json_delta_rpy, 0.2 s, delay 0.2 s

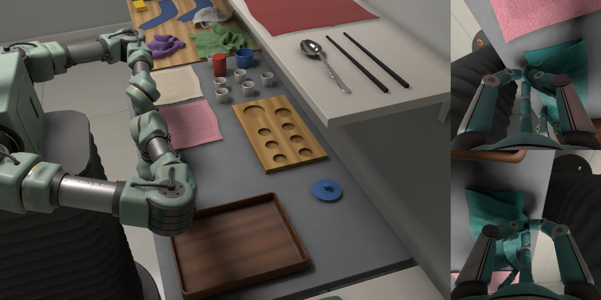R 356 -66 36, -7 4 -100, -90 44 8, 13, tips 0 -14 147, 13 7 147, -13 8 147. L 358 92 35, -8 -1 -100, 99 14 -8, 14, tips 0 14 147, 13 -8 147, -13 -8 147. Base. Camera 374 -932 899, 16 74 -65, 96 -26 -6

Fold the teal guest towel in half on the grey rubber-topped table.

{"right": {"position": {"x": 0.7, "y": -0.2, "z": -0.2}, "grip": 0.00, "thumb": {"thumb_x": 0.0, "thumb_y": 3.3, "thumb_z": 0.2}, "index": {"index_x": -2.3, "index_y": -1.4, "index_z": 0.3}, "middle": {"middle_x": 2.7, "middle_y": -0.4, "middle_z": 0.2}}, "left": {"position": {"x": 0.9, "y": 1.2, "z": -1.1}, "grip": 0.00, "thumb": {"thumb_x": 0.0, "thumb_y": -2.8, "thumb_z": 0.1}, "index": {"index_x": -2.8, "index_y": 1.4, "index_z": 0.2}, "middle": {"middle_x": 2.8, "middle_y": 1.3, "middle_z": 0.2}}}
